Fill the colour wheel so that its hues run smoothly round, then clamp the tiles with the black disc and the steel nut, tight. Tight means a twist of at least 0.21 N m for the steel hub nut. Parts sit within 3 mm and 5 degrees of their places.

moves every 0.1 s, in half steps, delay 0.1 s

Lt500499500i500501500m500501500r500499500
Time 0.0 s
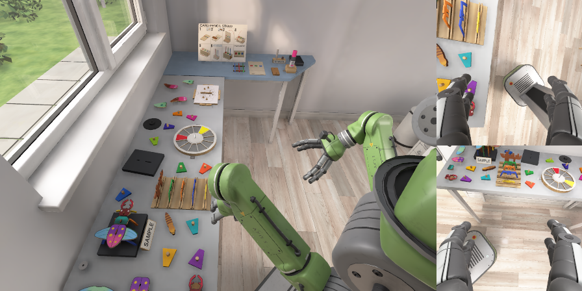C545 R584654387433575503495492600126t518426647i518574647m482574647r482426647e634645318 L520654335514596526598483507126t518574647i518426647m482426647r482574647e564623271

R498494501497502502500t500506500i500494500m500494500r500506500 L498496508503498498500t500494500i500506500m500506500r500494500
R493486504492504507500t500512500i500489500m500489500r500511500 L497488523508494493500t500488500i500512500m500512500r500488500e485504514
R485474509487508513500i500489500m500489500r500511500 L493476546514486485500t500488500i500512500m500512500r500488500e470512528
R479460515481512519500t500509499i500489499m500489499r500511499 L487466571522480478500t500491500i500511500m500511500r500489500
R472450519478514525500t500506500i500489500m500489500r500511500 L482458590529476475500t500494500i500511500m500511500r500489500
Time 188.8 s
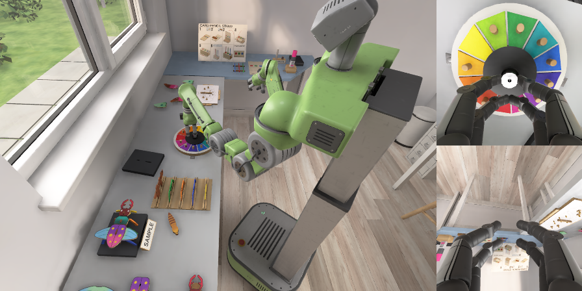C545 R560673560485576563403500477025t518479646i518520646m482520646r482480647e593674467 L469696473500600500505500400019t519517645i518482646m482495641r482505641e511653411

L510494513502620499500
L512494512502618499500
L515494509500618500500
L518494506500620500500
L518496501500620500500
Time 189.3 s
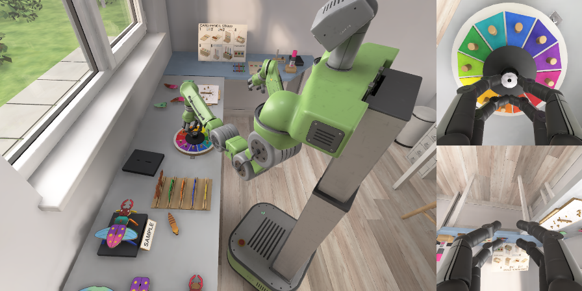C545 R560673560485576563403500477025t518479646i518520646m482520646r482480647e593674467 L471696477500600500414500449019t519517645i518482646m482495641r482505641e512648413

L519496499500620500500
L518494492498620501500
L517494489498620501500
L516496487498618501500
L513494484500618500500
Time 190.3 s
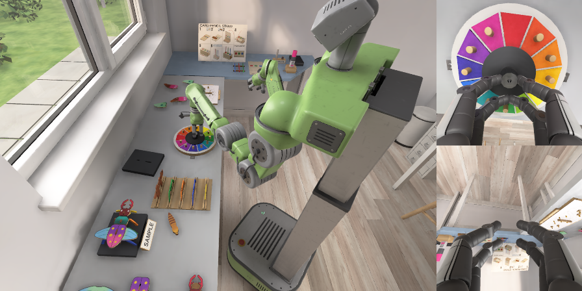C545 R560673560485576563403500477025t518479646i518520646m482520646r482480647e593674467 L478696473500600500505500600019t518517645i518482646m482495641r482505641e517642407

L490496482501616502500t500476489i500535482m500522487r500478487e497506493
L490496487501598502500t500491497i500513495m500508496r500492496e496500495
L492494490500574500500t500501500i500500501m500500501r500500501e495498498
L493496494500542500500t500501500i500499500m500499500r500501500
L498498496500516500500t500501500i500499500m500499500r500501500
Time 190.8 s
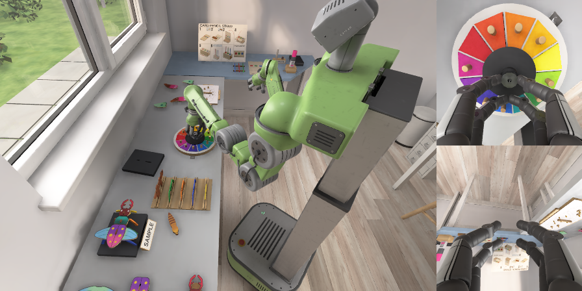C545 R560673560485576563403500477025t518479646i518520646m482520646r482480647e593675467 L476696469500600500583500556021t519519646i518481646m482494642r482506642e517642404

Lt500501499i500498499m500498499r500502499
Lt500505500i500495500m500493501r500507501
Lt500507500i500494500m500487503r500513503
Lt500505501i500496500m500486504r500514504
L501500497t500501500i500498500m500489503r500511503
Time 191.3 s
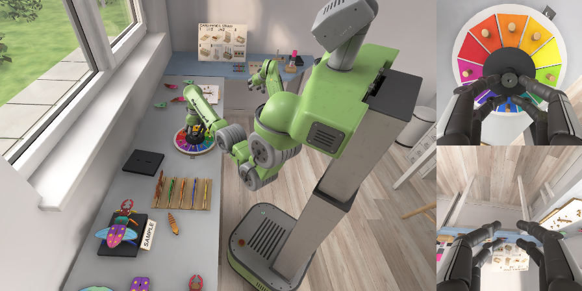C545 R560673560485576563403500477025t518479646i518520646m482520646r482480647e593675467 L476696469500600500587500550032t519524646i518477646m482487643r482513643e517642404

L501502497t500499500m500493502r500507502
Lt500499500m500496501r500504501
Lm500497501
hold
Lr500501500
L502498499500486500500
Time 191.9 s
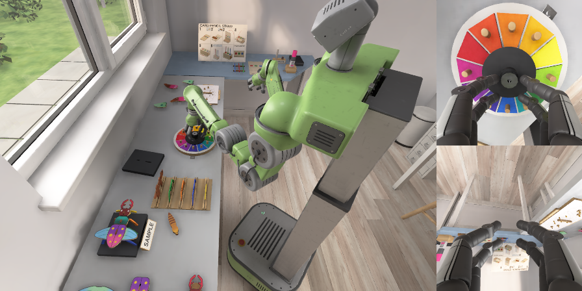C545 R560673560485576563403500477025t518479646i518520646m482520646r482480647e593675467 L476697469500600500587500550035t519525646i518475646m482475647r482524646e517643404

L505496502500460500500
L509496505501430502500
L510498509501404502500
L509500511502388499500
L506500515502382499500
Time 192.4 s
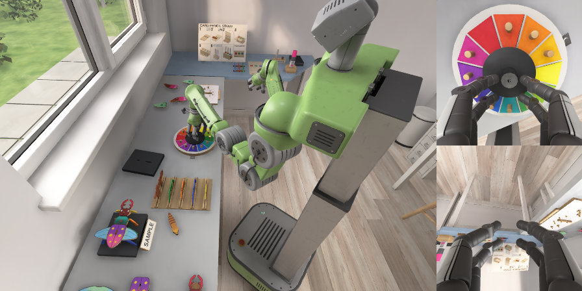C545 R560673560485576563403500477025t518479646i518520646m482520646r482480647e593675467 L477696471499600500546500589035t519525646i518475646m482475647r482525646e517645405

L504500514500380500500
L498498516500380500500
L495498515500382500500
L492498512500382500500
L489498509502382499500
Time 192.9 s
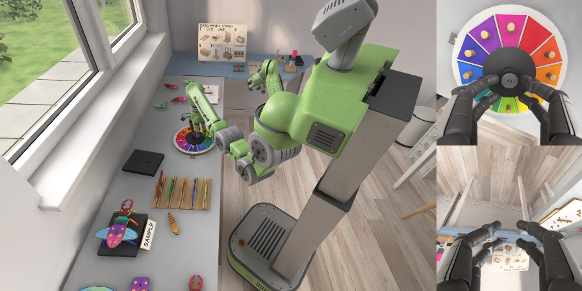C545 R560673560485576563403500477025t518479646i518520646m482520646r482480647e593675467 L477696476500600500444500583035t519525646i518475646m482475647r482525646e516649410

L486498508503380501500
L484498504501380502500
L483498501500382500500
L481498497500382500500
L482498493500380500500
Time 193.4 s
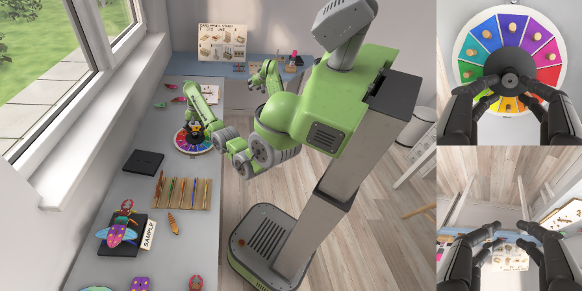C545 R560673560485576563403500477025t518479646i518520646m482520646r482480647e593675467 L473696478500600500401500490035t519525646i518475646m482475647r482525646e513653413

L485498489502380499500
L487500486502382499500
L490500482500382500500
L492498482500380500500
Re498502501 L496498480500380500500e500508489
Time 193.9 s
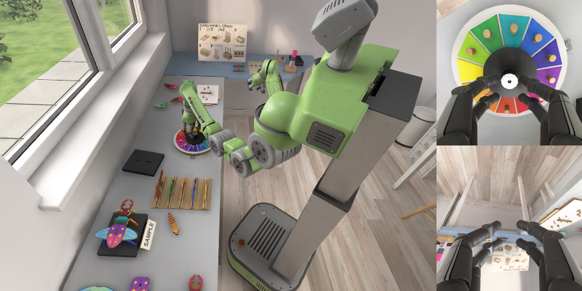C545 R560673560485576563403500477025t518479646i518520646m482520646r482480647e593675467 L469696475500600500462500408035t519525646i518475646m482475647r482525646e510657413

L500498478500382500500
L504498479500382500500
L509498481500382500500
L513500484500380500500
L513500486500382500500
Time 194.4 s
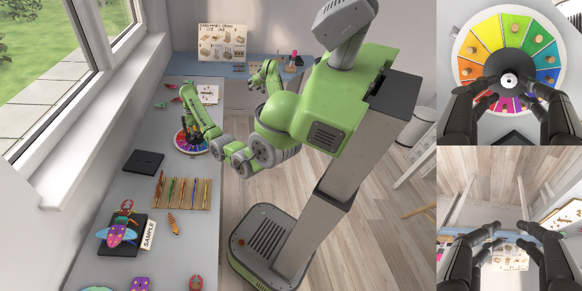C545 R560673560485576563403500477025t518479646i518520646m482520646r482480647e593675467 L470696470500600500564500423035t519525646i518475646m482475647r482525646e511661411

L513498490500394500500t500495500i500505500m500506500r500495500
L514498492500414500500t500490500i500510500m500511500r500490500
L508498494500442500500t500489500i500511500m500512500r500489500
L505500496500472500500t500497499i500506498m500507498r500494498
L501498497t500486494i500523490m500520490r500480491
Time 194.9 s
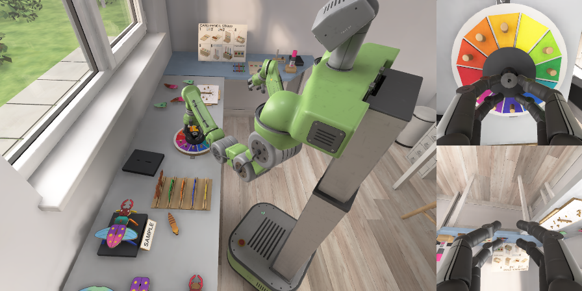C545 R560673560485576563403500477025t518479646i518520646m482520646r482480647e593675467 L473696469500600500599500488023t519519647i518480647m482485647r482516646e513662409

Lt500474486i500537478m500533479r500468480
Lt500470483i500542473m500534476r500465477
L499496498500516500500t500468482i500544472m500529480r500470480
L495496498500540500500r500471481
Re498502501 L490496502502570499500t500469483e496480500
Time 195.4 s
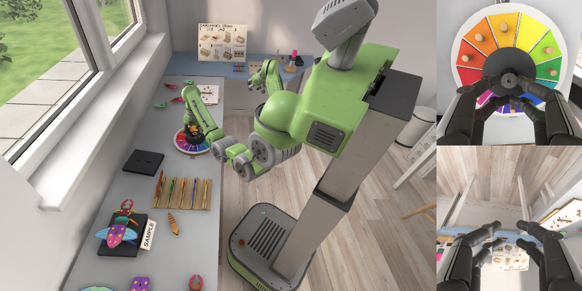C545 R560673560485576563403500477025t518479646i518520646m482520646r482480647e593675467 L473697469500600499598500482019t519517645i518482646m482496640r482505641e513662409

L487496505502596499500
L488496507500614500500
L489496511500618500500
L493496514500618500500
L495496515502618499500
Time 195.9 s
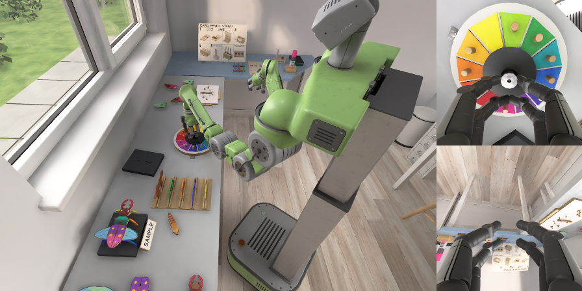C545 R560673560485576563403500477025t518479646i518520646m482520646r482480647e593675467 L469697471500600499545499411019t519517645i518482646m482496641r482505641e511656410

L500496515502620499500
L504496516500620500500
L508496514500620500500
L512496512500618500500
L515496509500618500500
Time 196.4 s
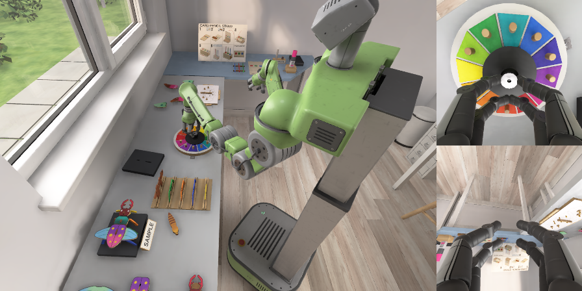C545 R560673560485576563403500477025t518479646i518520646m482520646r482480647e593675467 L470697476500600500442500418019t519517645i518482646m482496641r482505641e511651412

L518496506500618500500
L519496503500618500500
L520496500500620500500
L520496496500620500500
L518498490500618500500
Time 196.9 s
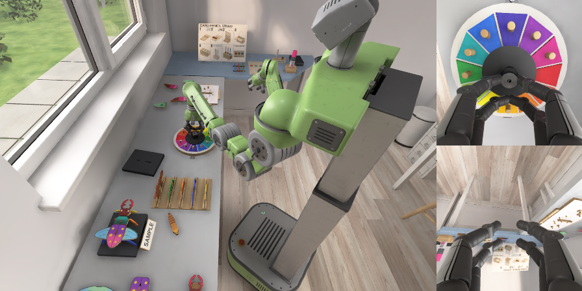C545 R560673560485576563403500477025t518479646i518520646m482520646r482480647e593675467 L474697478500600500401500512019t519517645i518482646m482496641r482505641e513647412

L516498487500618500500
L515496485498620501500
L512496482498620501500
L509498479500618500500
L504496479500618500500
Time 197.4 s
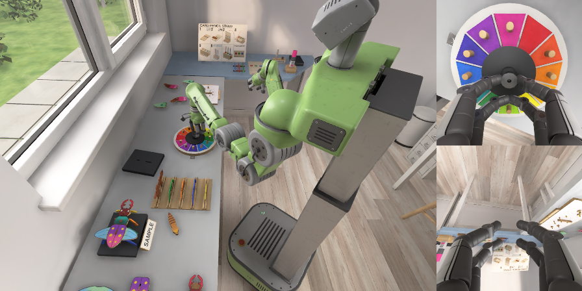C545 R560673560485576563403500477025t518479646i518520646m482520646r482480647e593675467 L477697475500600500464500593019t519517645i518482646m482496641r482505641e516644409

L500496478500620500500
L496498480498620501500e500496489
L491498480500620500500e499500492
L490496482500608500500t500483493i500525489m500516492r500484492e497502493
L491498489500586500500t500499500i500501500m500501500r500499500e497502497
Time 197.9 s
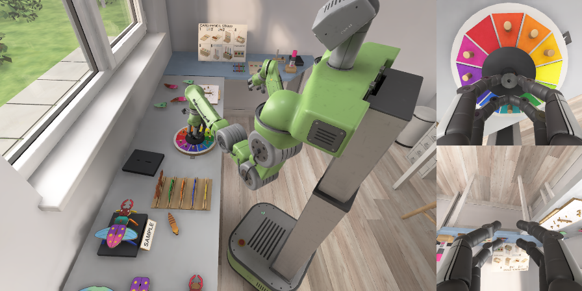C545 R560673560485576563403500477025t518479646i518520646m482520646r482480647e593675467 L477697470500600500565500576019t519517645i518482646m482496641r482505641e517643405

L492498492500556500500t500501500i500499500m500499500r500501500
L498498494500526500500t500501500i500499500r500501500
Lt500501499i500499499m500499499r500501499
Lt500502500i500498500m500498500r500502500
L501498497500500500500t500506500i500494500m500488502r500511502
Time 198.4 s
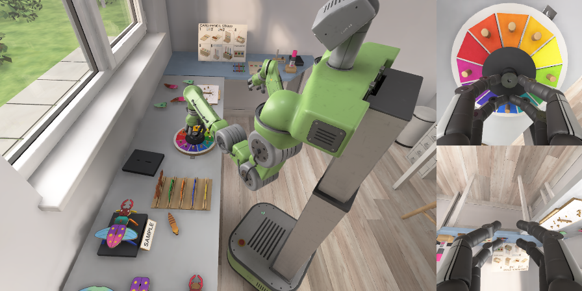C545 R560673560485576563403500477025t518479646i518520646m482520646r482480647e593675467 L476697469500600500587500550025t519520646i518479646m482493641r482508642e517642404

Lt500507501m500486504r500513504
Lt500504500i500497500m500486504r500513504
L502500499500494500500i500499500m500490503r500509503
L503498501500472500500t500499500r500506501
L506498504500442500500
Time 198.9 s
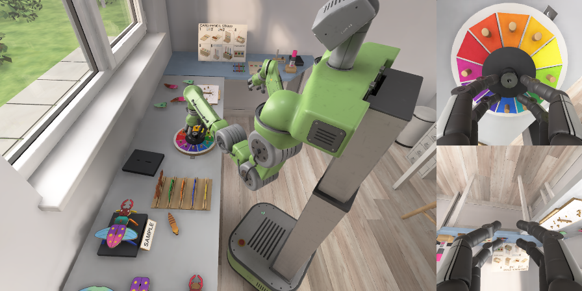C545 R560673560485576563403500477025t518479646i518520646m482520646r482480647e593675467 L476697469500600500585500553035t519526646i518475646m482477646r482523646e517642404

L509498507501412502500m500498501
L511498511501392502500
L508498514502382499500
L503498516502380499500
L500500515500380500500r500500501
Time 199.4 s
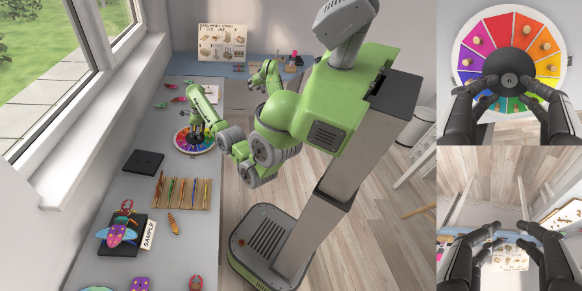C545 R560673560485576563403500477025t518479646i518520646m482520646r482480647e593675467 L478696473500600500513500599035t519525646i518475646m482474647r482525646e517646407

L495500515500380500500
L493498514500380500500
L489498511500380500500
L486498508503380501500
L484498504503380501500
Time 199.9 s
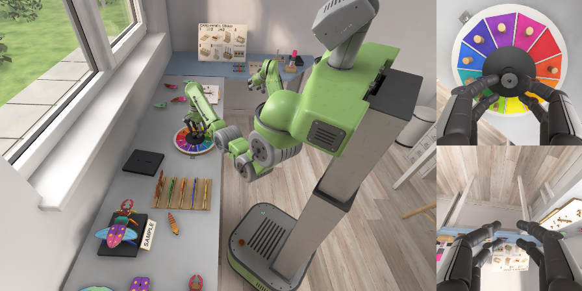C545 R560673560485576563403500477025t518479646i518520646m482520646r482480647e593675467 L476697477500600500418500558035t519525646i518475646m482474647r482525647e515650412

L483498501500380500500
L482498499500380500500
L482498494500380500500
L485498489502380499500
L486498487500380500500
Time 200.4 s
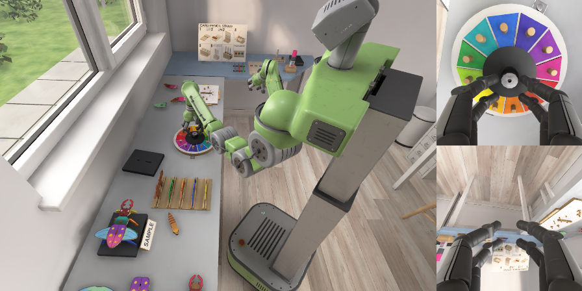C545 R560673560485576563403500477025t518479646i518520646m482520646r482480647e593675467 L471696477500600500411500454035t519525646i518475646m482474647r482525647e511653414

L489498483500380500500
L492498482501382502500
L496500480500380500500
Re498502501 L500500478500380500500e500510489
L502498480500380500500
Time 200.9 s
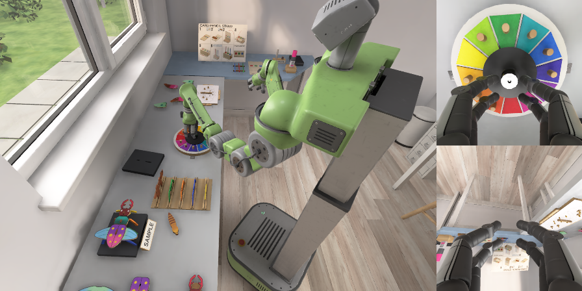C545 R560673560485576563403500477025t518479646i518520646m482520646r482480647e593675467 L469697473500600500499500400035t519525646i518475646m482474647r482525647e510658413

L507498480500380500500
L510498483500380500500
L513500486500380500500
L515498489500386500500t500497501i500502501m500504500r500496500
L514498492500406500500t500492501i500508501m500509500r500490500
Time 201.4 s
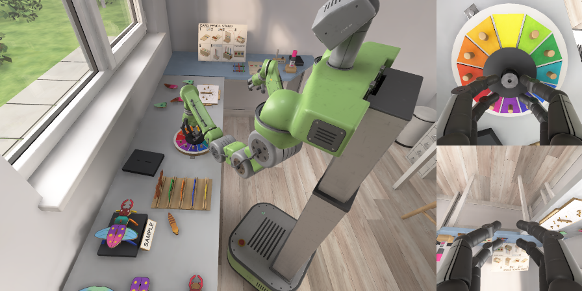C545 R560673560485576563403500477025t518479646i518520646m482520646r482480647e593675467 L471697469500600500588500453035t519525646i518475646m482474647r482525647e511662410

L512498493500430500500t500488500i500511500m500512500r500488500
L507498495500462500500t499495498i500506498m500507498r500493498
Lt500485493i500520491m500520491r500480491
Lt500477488i500533482m500530483r500470483
Lt500471485i500540477m500533479r500467479
